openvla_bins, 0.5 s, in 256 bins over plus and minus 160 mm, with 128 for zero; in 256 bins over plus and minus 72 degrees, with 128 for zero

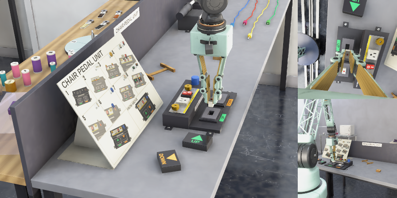R 209 -12 1654, 6 87 49, -94 -12 33, 14. Camera 864, -6 -88 -47

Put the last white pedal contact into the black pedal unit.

126 141 124 128 128 128 0
